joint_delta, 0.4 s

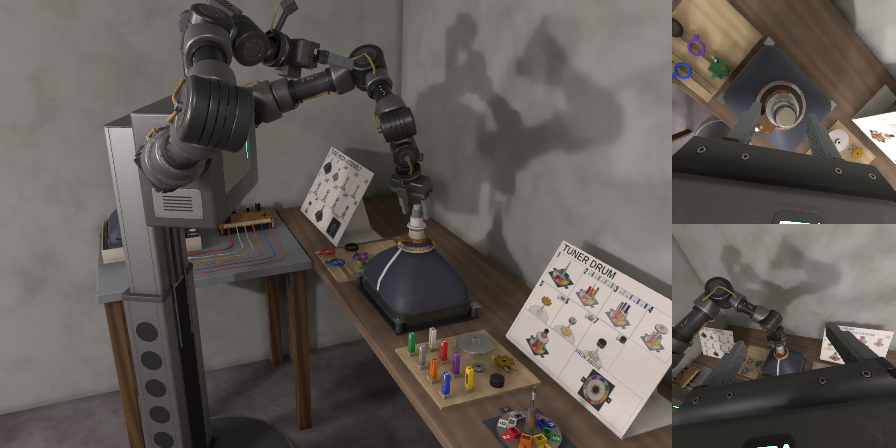R joints 122 49 -44 140 -71 6 -29, 386 -124 1495, 61 74 -29, 78 -61 8, 110. L joints 111 14 -128 97 -70 3 47, 575 232 1042, 17 29 -94, 85 -53 -1, 62. Torso joints 829. Base. Camera 599 -1378 1650, -15 92 -37, 99 15 -1

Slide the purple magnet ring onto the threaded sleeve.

R502497499500499499502500 L574592517609474515479500 B500500500
